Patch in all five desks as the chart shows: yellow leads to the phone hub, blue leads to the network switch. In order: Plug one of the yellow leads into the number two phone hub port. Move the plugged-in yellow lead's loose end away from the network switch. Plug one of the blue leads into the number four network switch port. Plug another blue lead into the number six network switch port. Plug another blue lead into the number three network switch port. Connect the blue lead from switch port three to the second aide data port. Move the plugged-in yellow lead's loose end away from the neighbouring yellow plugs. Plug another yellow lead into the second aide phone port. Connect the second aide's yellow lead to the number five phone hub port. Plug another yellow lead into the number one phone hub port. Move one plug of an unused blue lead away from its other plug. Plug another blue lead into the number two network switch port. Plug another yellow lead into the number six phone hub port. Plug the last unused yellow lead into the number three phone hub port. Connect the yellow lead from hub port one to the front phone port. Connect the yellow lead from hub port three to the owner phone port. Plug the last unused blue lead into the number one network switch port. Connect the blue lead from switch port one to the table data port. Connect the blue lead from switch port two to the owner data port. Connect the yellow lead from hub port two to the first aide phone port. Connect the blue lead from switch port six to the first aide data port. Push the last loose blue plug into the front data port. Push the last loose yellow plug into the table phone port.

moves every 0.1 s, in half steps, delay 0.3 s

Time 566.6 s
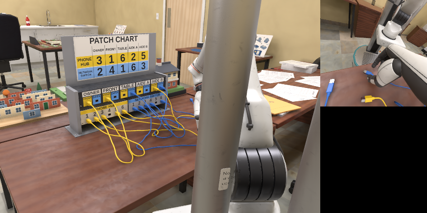C520 R561614473520598500502499400017t522540676i522594678m509562605r486557594l470556585e548505416

R500508498502498500500m500500501r500500501l501500500
R500508498m500501500r501500500
R500506498500500500500m500500499r500500499l501500499
R500508498
R500508498m500500498
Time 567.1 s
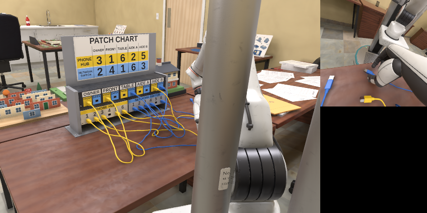C520 R561617473520598501505500400017t521540676i522593678m509562605r486557594l470556584e547505416

R500508498r500500499l500500499
R500508498
R500498498
Rt500499500
hold
